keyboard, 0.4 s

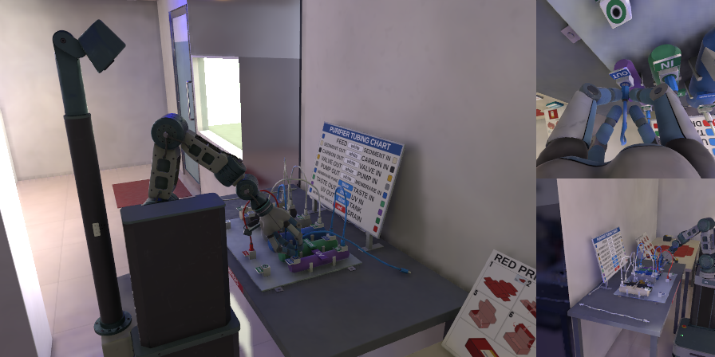R 78 625 1154, 58 82 0, 58 -41 70, 24, tips 0 -21 157, 21 0 158, 0 22 157, -22 0 157. Base. Camera 728, -1 32 95, 100 2 0

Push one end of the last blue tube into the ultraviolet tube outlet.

> a1 l1 x9 thumb 0 5 0 index -5 0 0 middle 0 -4 0 ring 6 0 0
